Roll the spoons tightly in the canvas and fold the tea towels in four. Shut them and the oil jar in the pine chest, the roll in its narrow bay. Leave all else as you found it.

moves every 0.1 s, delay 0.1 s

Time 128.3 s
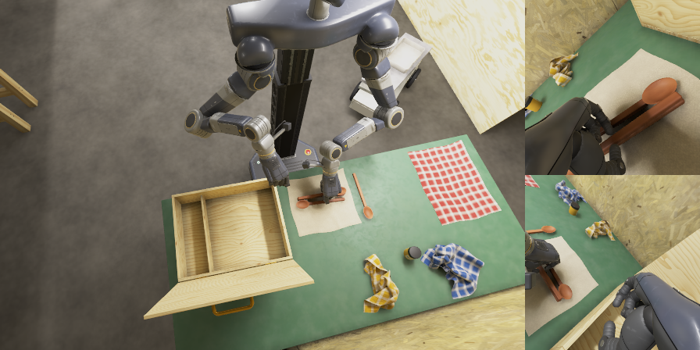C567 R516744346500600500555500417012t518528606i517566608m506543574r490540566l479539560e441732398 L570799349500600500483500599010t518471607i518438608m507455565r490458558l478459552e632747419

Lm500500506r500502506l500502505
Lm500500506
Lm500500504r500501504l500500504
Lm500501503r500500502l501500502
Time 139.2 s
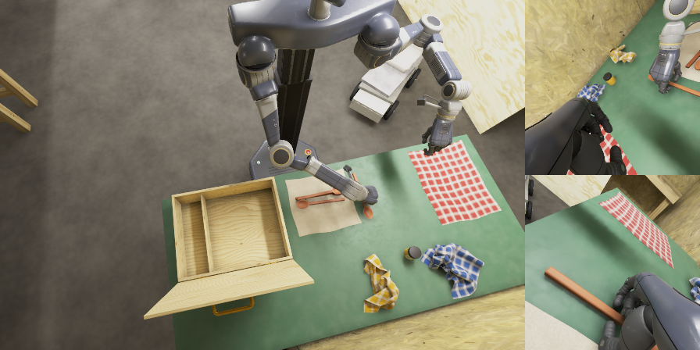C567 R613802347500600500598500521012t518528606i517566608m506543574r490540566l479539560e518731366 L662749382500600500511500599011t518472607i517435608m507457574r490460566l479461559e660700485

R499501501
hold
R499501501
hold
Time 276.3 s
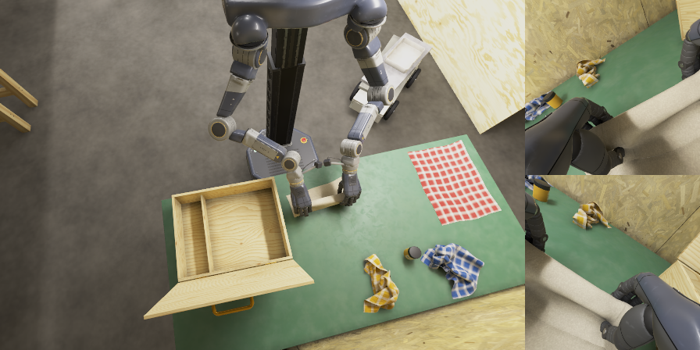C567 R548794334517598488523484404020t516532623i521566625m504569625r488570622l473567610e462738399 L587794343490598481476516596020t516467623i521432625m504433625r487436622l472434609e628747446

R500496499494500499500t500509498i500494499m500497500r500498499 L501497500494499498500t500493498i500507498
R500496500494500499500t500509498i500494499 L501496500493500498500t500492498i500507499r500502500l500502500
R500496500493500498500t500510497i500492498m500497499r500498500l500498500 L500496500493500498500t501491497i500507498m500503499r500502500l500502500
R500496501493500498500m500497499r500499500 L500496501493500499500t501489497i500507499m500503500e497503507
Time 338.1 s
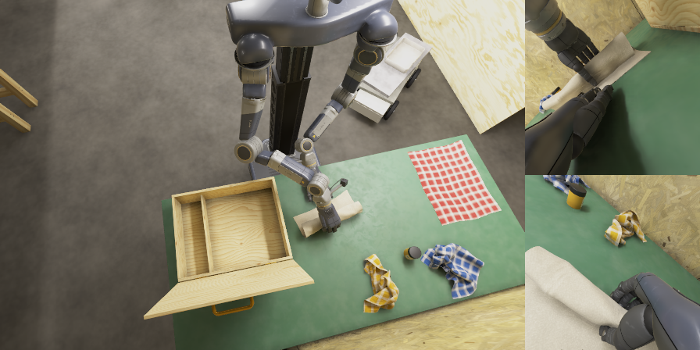C567 R574797319509599505544500410023t515527624i521567625m504565625r488562622l472563609e488745378 L560813356515595471466532588032t555397575i527355595m504345600r482355597l460377585e593760455

hold
Li500503503r500500501
L500502502m500504505
Lm500505506
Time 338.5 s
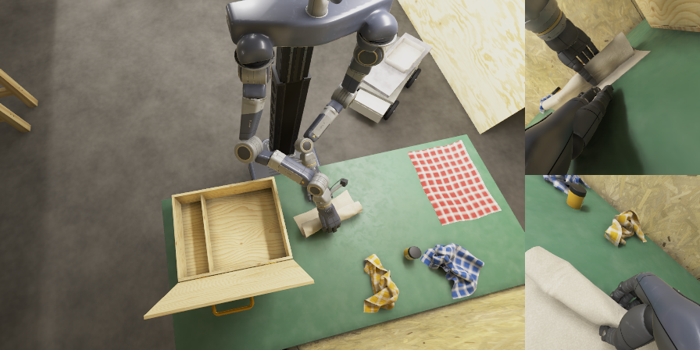C567 R574797319509599505544500410023t515527624i521567625m504565625r488562622l472563609e488745378 L560813356515595471466532588032t555397575i527355595m504345600r482354597l460377585e594760455

Li500503504
Lr500501500
Li500504504m500506506
Lm500506507
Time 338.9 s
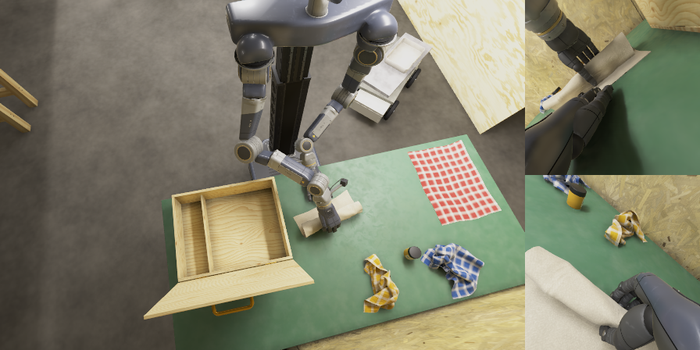C567 R574797319509599505544500410023t515527624i521567625m504565625r488562622l472563609e488745378 L560813356515594471466533588031t555397575i527356596m504346600r482355597l460377585e594760455

R500499500499500499500 L500503501i501504504
R501499499497500498500
R502499498496500498500
R502499497497500498500 L500502502m500506507
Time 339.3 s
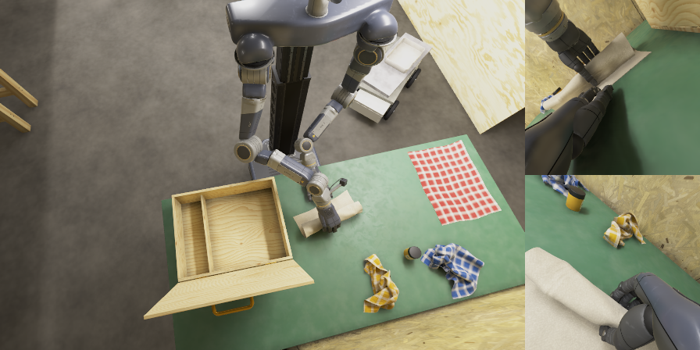C567 R574797319511599502544497410024t515527624i521567625m504565625r488562622l472563609e488745379 L560813356515594470466533588031t555397575i527356596m504346601r482355597l460377585e593760455

R501499497497500499500 Li501504504
R501499497497500499500
R502499498498500499500
R502499497498501499500 Li500503504m500506506
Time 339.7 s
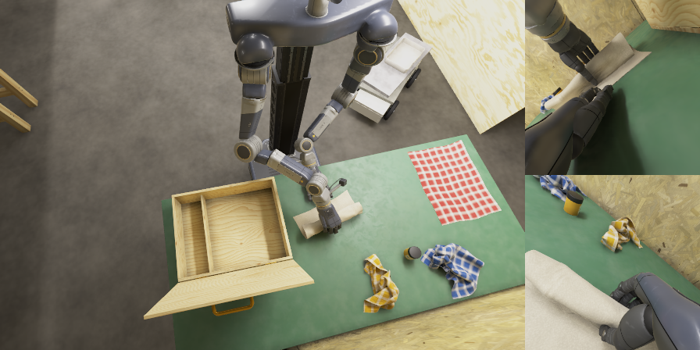C567 R575797317513599498544492410024t515527624i521567625m504565625r488562622l472563609e488746380 L560813356515594470466533588030t555397575i527357597m504346602r482355597l460377585e594760455

R502499497498500499500
R501499498498500499500
R501499498 Lm500506506
R502499498499500500500
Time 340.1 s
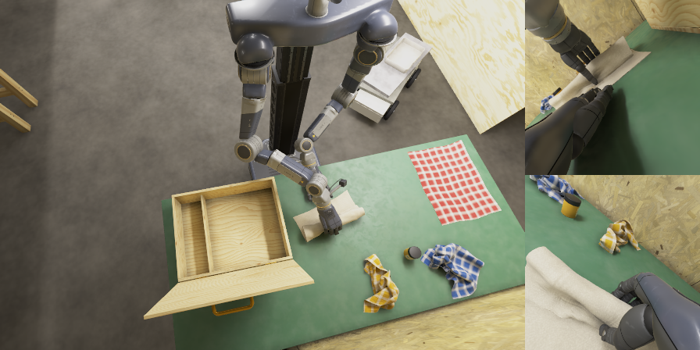C567 R576796315514599495543490410023t515527624i521567625m504565625r488561622l472563609e488746380 L560813356515594470466533588030t555397575i527357597m504347602r482355597l460377585e594760455

R502499498499500500500
R501499499499500499500 Li500503503
hold
hold
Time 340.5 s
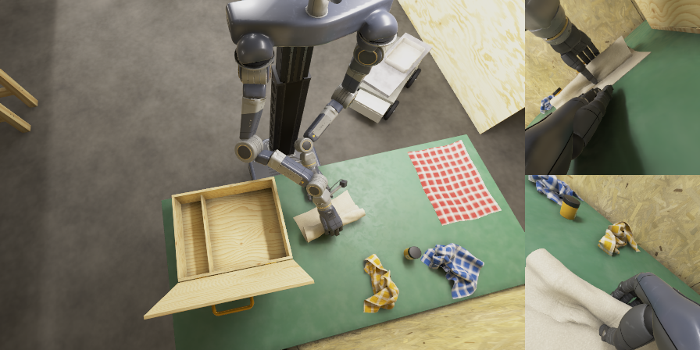C567 R576796314515599494543488411024t515527625i521567625m504565625r488561621l472564609e488746380 L560813356515594470466533588030t555397575i527357597m504347602r482355597l460377585e594760455

Lm500506507
Rt500503499
Rt500507499i500497500m500499500 Li500502503
Rt501512497i500495499m500497499
Rt501515496i499493498
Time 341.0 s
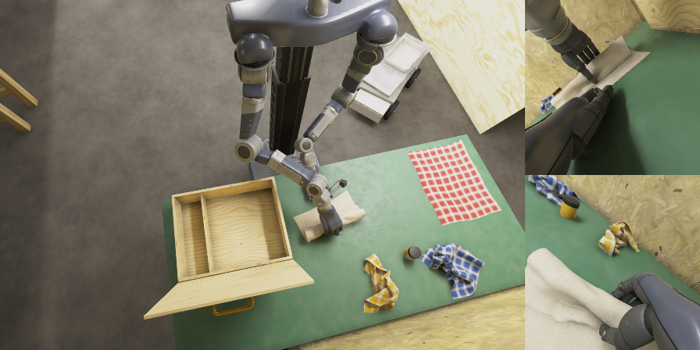C567 R576796315515599494543488411022t515528624i521567625m504565625r488561621l472564609e488746380 L560813356515594470466533588030t555397575i527357597m504346602r482355597l460377585e594760455

Ri499493498m500497499r500499500l500498500 L501503501
Li501502502
hold
hold
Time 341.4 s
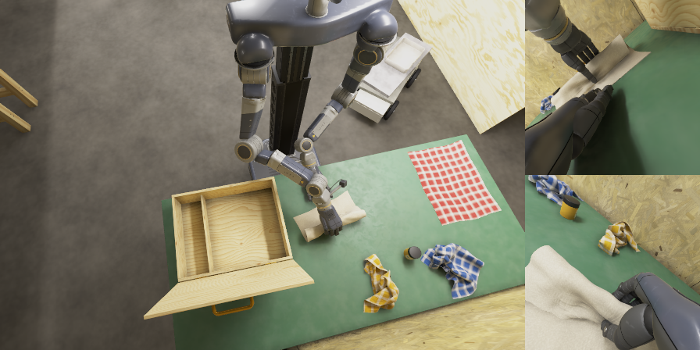C567 R576796315515599494543488411015t516534623i520565625m504562624r488561622l472563610e488746380 L560813356515594470466533588030t555397575i527357597m504346602r482355597l460377585e594760455

hold
Ri500494499 Li500502502
hold
Rm500498499 Lm501507506
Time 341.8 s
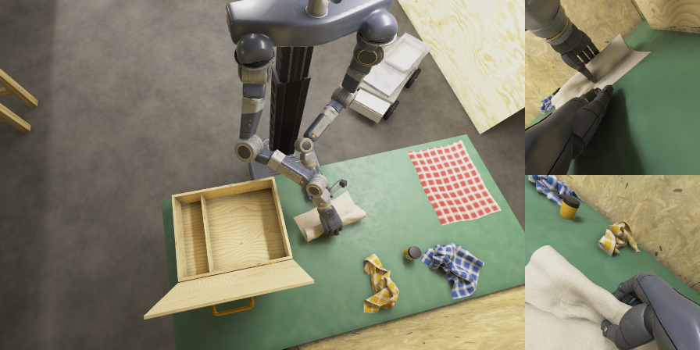C567 R576796315515599494543488411014t516534623i520564625m504563624r488561622l472562610e488746380 L560813356515594470466533588030t555397575i527357597m504346602r482355597l460377585e594760455

Rt500510497i500494498r500498500
hold
Li500502502
Lm500507507
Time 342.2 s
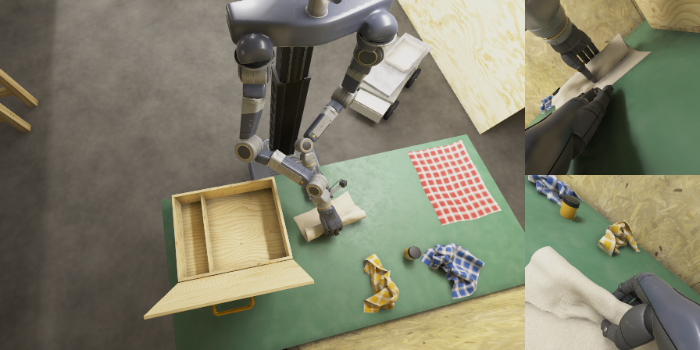C567 R576796314515599494543488411014t516534623i521564625m504562624r488561622l472562610e488746380 L560813355515594470466533588030t555397575i527356597m505347601r482355597l460377585e594760455

hold
Rm500498500
R500499500499500500500t500507498i500495499m500499500r500500499l500500499
R501499499t500501500i500499500m500502500r500503499l500503500
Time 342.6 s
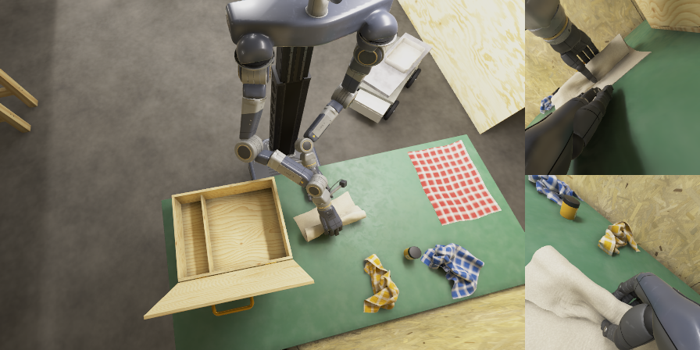C567 R576796314515599494543488411014t516534623i521564625m504562624r488561622l472562610e488746380 L560813355515594470466533588030t555397575i527357597m505347601r482355597l460377585e594760455

R502499498498499500500t499495501i500501500m500504500r500505500l500506500
R502499497498498500500t499494501i500502500r500505500l500506500 Lm500506508
R502499497498498499500t499494501m500502501
R502499498499498499500t500496501i501501501
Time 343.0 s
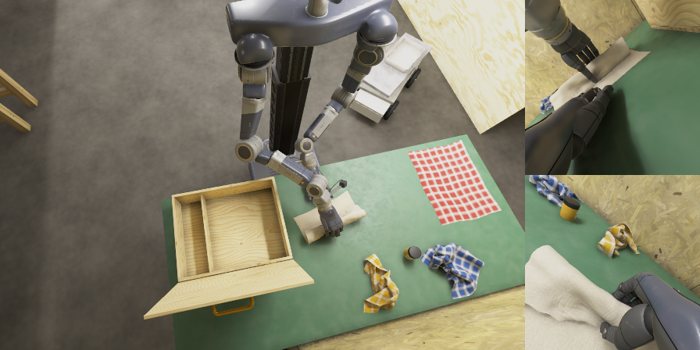C567 R577796313515599492545486412022t515528624i521566625m504566625r488566622l472568609e488746379 L560813356515594470466533588030t555397575i527357597m504346602r482355597l460377585e594760455

R501500498499498500500
R502500497499498500500t500501500i500499500 Lm500506506
R502500497499498499500
R502499496 Li499502502m500507506
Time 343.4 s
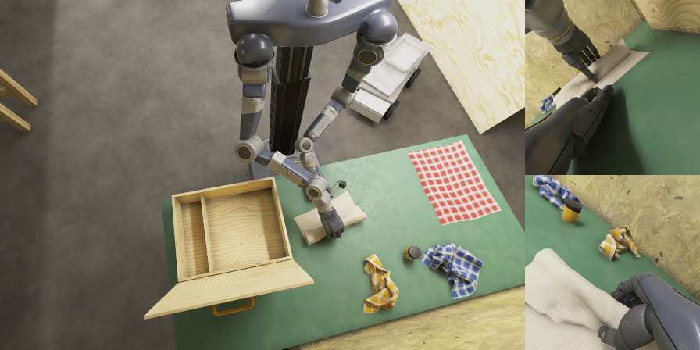C567 R578796312516598491547485413026t515525625i521567626m504566625r488567622l472569609e489745378 L560813356515594470466533588030t555397575i527357597m504346602r482355597l460377585e594760455

R502499496499499500500t500503499 Lm500507507
R502499497499499500500
R502500498
R502500498499500499500t500504499 Lm500507508
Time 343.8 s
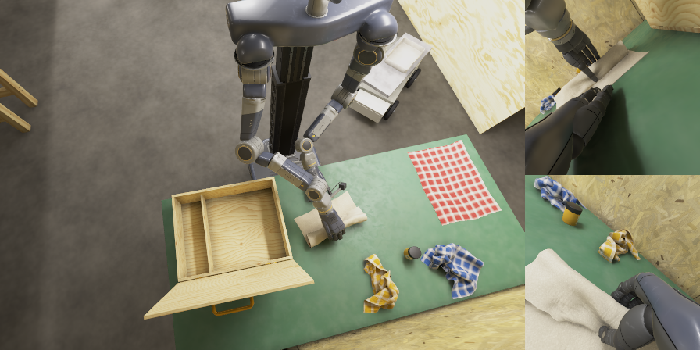C567 R579796310517598491549484414026t515525625i521567625m504566625r488567622l472569609e489744377 L560813356515594470466533588030t555397575i527357597m504346601r482355597l460377585e594760455

hold
R500500500t500505499
Rt501506499 Lm500508508
Li500501502
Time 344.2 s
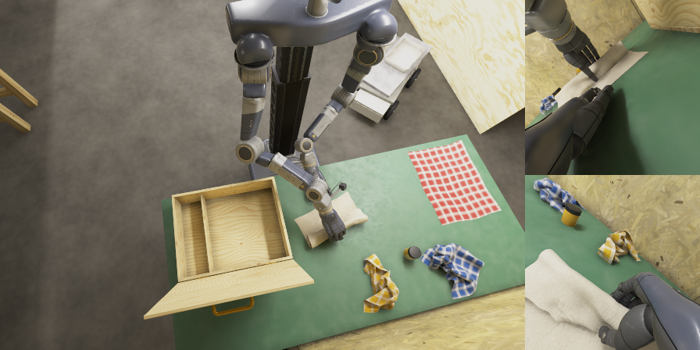C567 R579796310518598490549483414026t515525624i521566625m504566625r488567622l472569609e489744377 L560813356515594470466533588030t555397575i526357597m504346602r482355597l460377585e594760455

Rt501507499
Rt500503500i500497500m500496500r500497500l500496500
Rt500501500i500495500m500495500r500495500l500495500
Ri500495500m500494500r500495500l500495500
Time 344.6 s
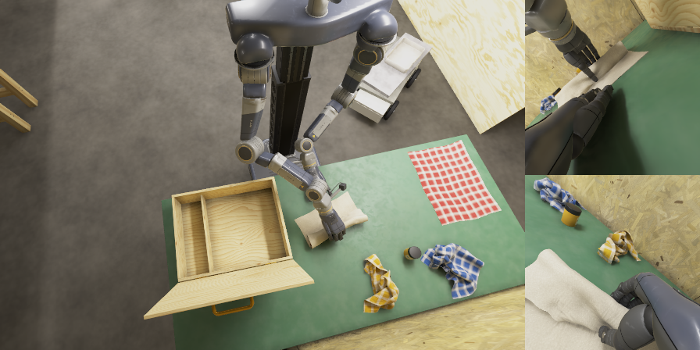C567 R579796309518598490549482414025t515524625i521565626m504563626r488564622l472567609e489744377 L560813356515594470466533588030t555397575i527356597m504346602r482355597l460377585e594760455

Rt500501500i500495500r500496500l501495500
Rt501511498i500496499m500498499r500495500l500494500
Rt501519496i500493498m500497498r500495500
Rt502526493i500490496m500495498l500496500
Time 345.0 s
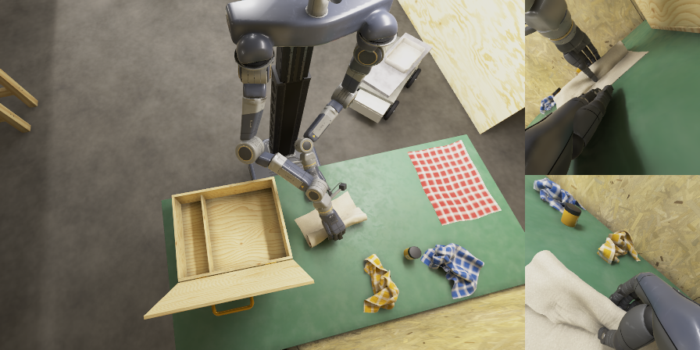C567 R579796309518598490549482414022t515524625i521562626m504560625r488559622l472562609e489744377 L560813356515594470466533588030t555397575i527357597m504346602r482355597l460377585e594760455

hold
Rr500498500 Li500502501
Rm501496498
Rl501497499
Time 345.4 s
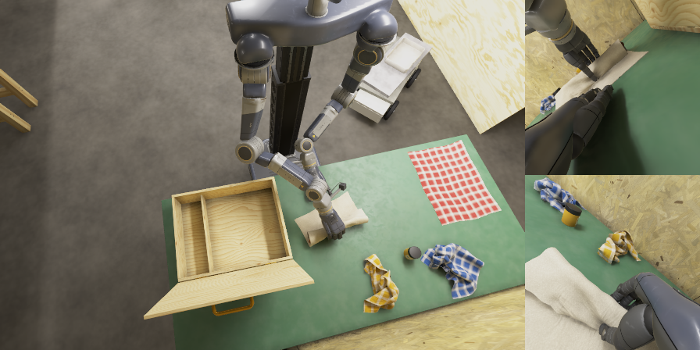C567 R579796310517598490549483414017t516528624i522562625m504559625r487557622l472560610e489744377 L560813356515594471466533588030t555397575i527357597m504346602r482355597l460377585e594760455

Ri499489496
hold
Ri499489497l500498500
Lm500508509
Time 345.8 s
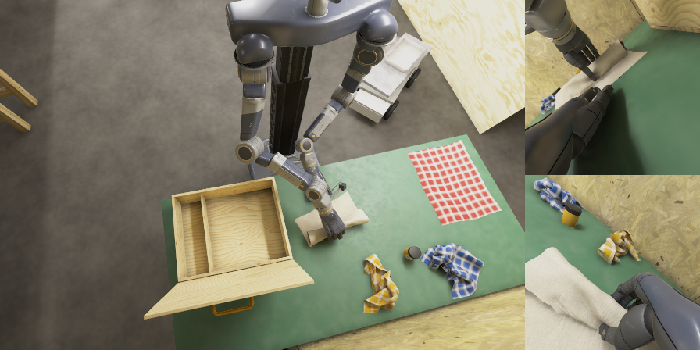C567 R579796310517598490549483414017t516528624i521562625m504559625r487556622l472560609e489744377 L560813356515594471466533588030t555397575i527357597m504346602r482355597l460377585e593760455

hold
Rm500495498
Li501501502m501509509
Rl501497499
R500499501499500500500t501521493
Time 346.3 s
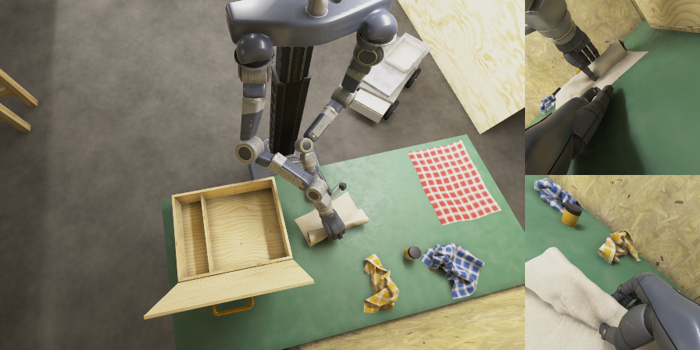C567 R579796310517598490549483414017t516529624i521562626m504559625r487556622l472560610e489744377 L560813356515594470466533588030t555397575i527357597m504346602r482355597l460377585e593760455

R500498501498500499500
R499497502496501498500t501520494 Li500501501
R499496502495501497500 Lm500509509
R499495502495501497500r500499500 Li499501501
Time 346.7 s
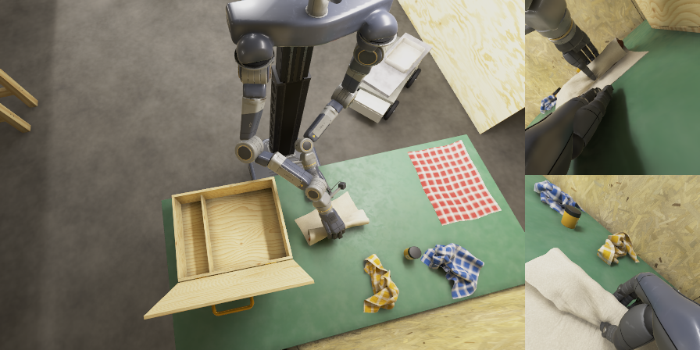C567 R579795310519597487548480415012t517533623i521562626m504559625r488556622l472559609e488746379 L560813356515594470466533588030t555397575i527357597m505346602r482355597l460377585e594760455

R499494503495501497500i500488496
R499495503494500497500e495506511
R499496503493500496500e495507512
R499496504493500496500
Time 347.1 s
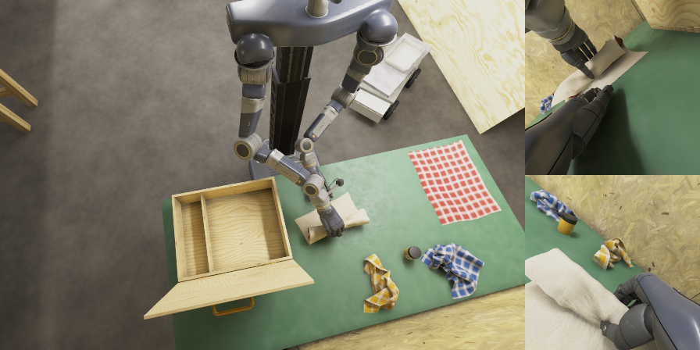C567 R578793311524595479546470417011t518534623i522562626m504559625r487556622l472559609e486750385 L560813355515594470466533588030t555397575i527357597m504347602r482355597l460377585e594760455

R499497504493500497500
R499497503495500497500 Li500500501
R499498502496500498500
hold
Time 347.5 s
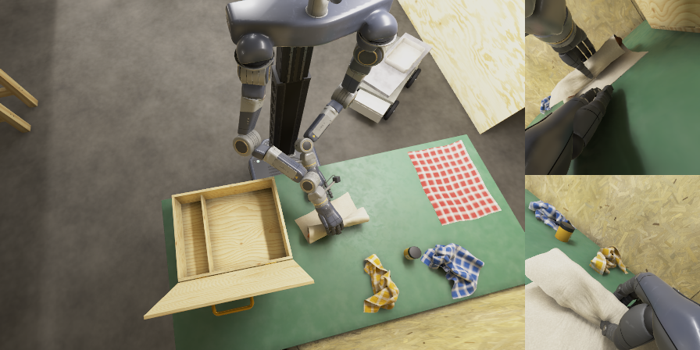C567 R578792312528591471545460420011t518534623i522562626m504559625r487556622l472559609e486753391 L560813356515594470466533588031t555397575i527356597m505346602r482355597l460377585e594760455

Li500500499m500510509
Li500499499
hold
Li500499498
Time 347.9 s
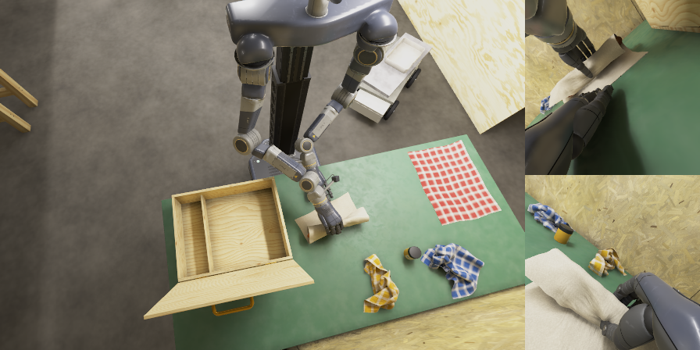C567 R578792312528591470545459420011t518534623i522562626m504558625r487556622l472559609e486753391 L561813355515594471466533588030t555397575i527356597m504347602r482355597l460377585e594760455

Li500499498
hold
hold
Re506504508
Re511508515 Lm500509510
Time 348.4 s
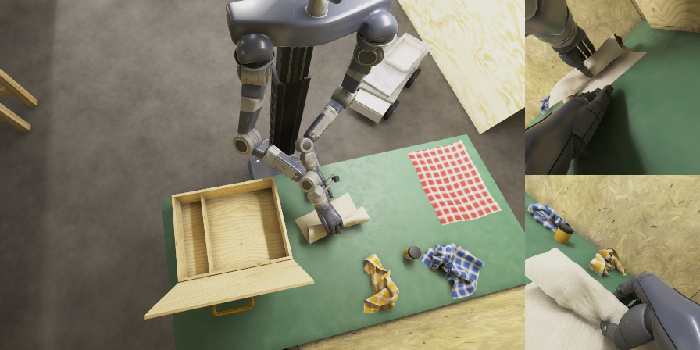C567 R578792311528591469545459420011t518534623i522562626m504558625r487556622l472559609e486753392 L561813355515594471466533588030t555397575i527356597m504347601r482355597l460377585e594760455

Re513508516 Li500499497
Re513507515 Li500499496
Re512506513
Re511505512 Li501499497
